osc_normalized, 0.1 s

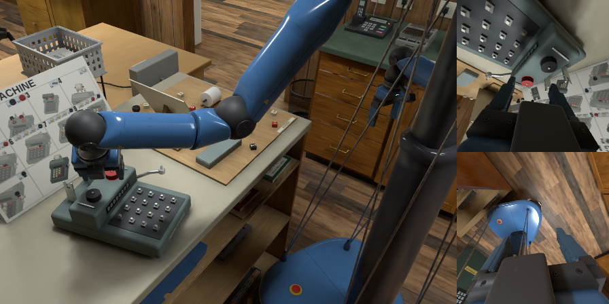R 209 -214 876, 0 0 -100, 0 -100 0, 94. L 205 728 991, 45 -11 -89, 34 94 5, 70. Base. Camera -570 818 1636, 69 -38 -62, -46 -89 3

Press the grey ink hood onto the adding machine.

[0.000, 0.000, 0.000, 0.000, 0.000, 0.000, -1.00, 0.045, -0.161, -0.024, 0.064, 0.033, -0.077, -0.57, 0.000, 0.000, 0.000]
